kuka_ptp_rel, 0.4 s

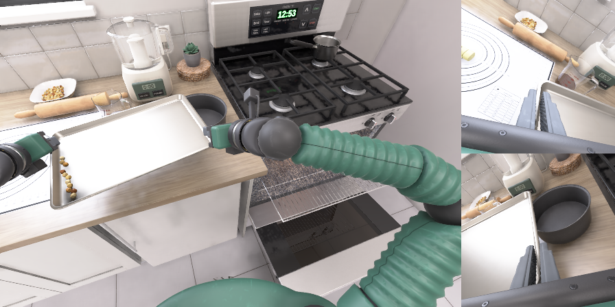R joints 59 58 120 119 91 -54 68, 528 3 1061, 71 45 -54, 38 -89 -25, 9. L joints 102 66 121 117 87 -60 64, 528 422 1058, 81 20 -55, 39 -89 24, 9. Torso joints 470. Base. Camera 112 -6 1453, 64 -7 -76, -11 -99 0

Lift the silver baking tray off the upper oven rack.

R: PTP_REL {A1 0.69, A2 0.38, A3 0.51, A4 0.42, A5 0.13, A6 -0.01, A7 -0.19}
R: GRIP(0.3)
L: PTP_REL {A1 0.14, A2 -0.29, A3 0.47, A4 0.38, A5 0.08, A6 -0.22, A7 0.42}
L: GRIP(0.0)
SET_base({forward 51.7, left 35.4, turn_left 0.14})
